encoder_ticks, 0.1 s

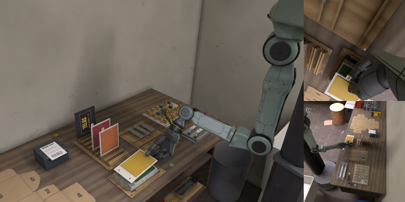R joints -28 -8 109 39 -83 115, 373 357 77, -7 98 -17, 2 -17 -99, 0, tips 19 47 148, 31 65 150, 8 66 149, -13 52 67. Torso joints 756. Base. Camera -426 928 899, 71 -51 -48, -57 -82 3
1734,1961,3289,2495,1106,3353,0,19,47,148,31,65,150,8,66,149,-13,52,67,756,0,0,2048

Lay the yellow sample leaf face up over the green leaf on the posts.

1734,1961,3279,2496,1114,3348,0,22,66,141,30,58,147,7,58,146,-13,52,67,756,0,0,2048
